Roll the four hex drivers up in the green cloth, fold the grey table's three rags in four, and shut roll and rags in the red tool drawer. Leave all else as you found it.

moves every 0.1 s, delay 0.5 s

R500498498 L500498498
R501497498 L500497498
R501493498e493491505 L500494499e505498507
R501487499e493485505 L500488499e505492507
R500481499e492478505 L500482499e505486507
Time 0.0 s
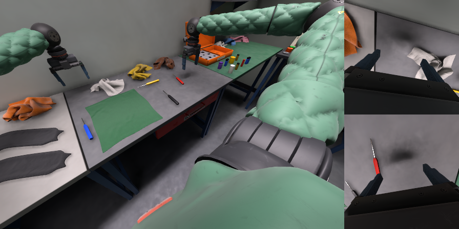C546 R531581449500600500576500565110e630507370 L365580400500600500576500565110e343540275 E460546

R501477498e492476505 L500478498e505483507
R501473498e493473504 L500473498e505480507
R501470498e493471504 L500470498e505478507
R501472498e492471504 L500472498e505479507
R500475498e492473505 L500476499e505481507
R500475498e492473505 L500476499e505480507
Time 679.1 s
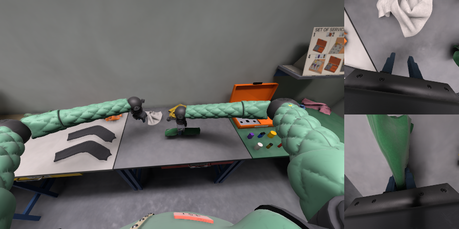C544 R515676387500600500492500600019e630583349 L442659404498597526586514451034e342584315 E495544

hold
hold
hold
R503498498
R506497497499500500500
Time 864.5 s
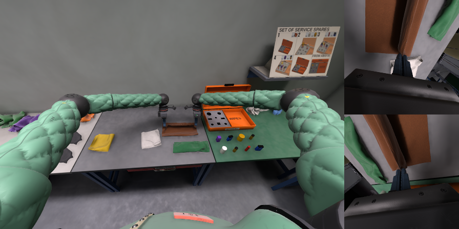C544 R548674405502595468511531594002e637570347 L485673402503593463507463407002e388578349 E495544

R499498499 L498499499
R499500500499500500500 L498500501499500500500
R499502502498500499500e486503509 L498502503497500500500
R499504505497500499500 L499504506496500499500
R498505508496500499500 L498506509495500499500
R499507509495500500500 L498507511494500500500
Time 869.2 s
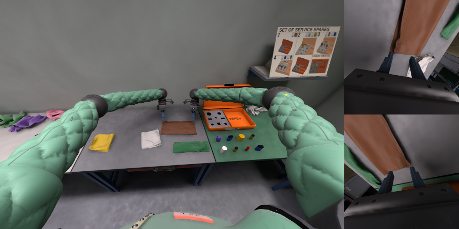C544 R546676422501593462535535587045e623572355 L480675423503589454506454411044e404582354 E495544

R500497493505515497500 L485489492506494501500
R499499492505515498500 L483490491505492501500e482494494
R499499492504515498500e501503499 L481490490505490502500
R500498492504515499500e502500499 L478489489505489502500
R499498492504516499500 L476489487505489502500
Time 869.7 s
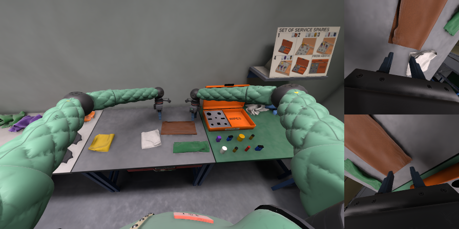C544 R546673419501596473558521579045e630568352 L473670420502594465508465407044e390576350 E495544

R500499491504516499500 L472490485505489502500
R499499492503516499500 L471490485505488503500
R500500492503516499500 L468491483505488503500
R499501492504515499500 L467491483505489502500e472493482
R500501491504515498500 L464491482505489502500e471493480
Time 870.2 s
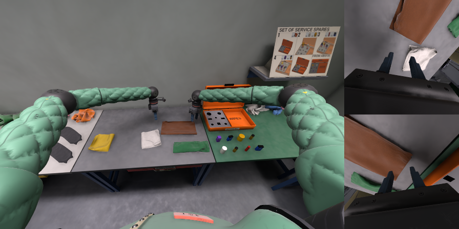C544 R547673416498598481578514561045e635566349 L464666415504597475525475407044e375570345 E495544

R500500491504515498500 L462491481505489502500e470492478
R500501491504515499500 L461492480505489502500e470494476
R501501491504516499500 L459492479505489502500e470494474
R501502491504516499500 L458492478505489502500
R501503491504515499500 L457493477505489503500
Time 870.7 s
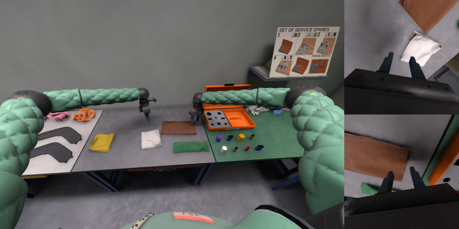C544 R547674413496599488592508538045e640566346 L448662408504599485545485412044e357565334 E495544

R501504491503514499500 L459494479505490503500
R501503493503512499500 L464494481504491502500
R500501495502508499500 L475495487502494501500e487498484
R501501496501505500500 L484497491501496501500e494497493
R501500498501503500500e495500504 L493498496
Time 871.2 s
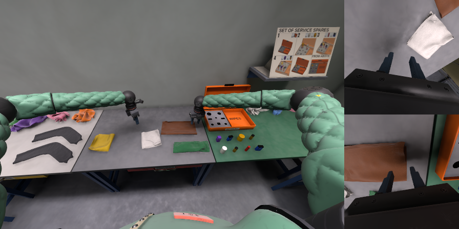C544 R548675409496600496599505512045e644566343 L427658398502600495562495421044e339560318 E495544

hold
R500498500500500500500
hold
R500498499
hold
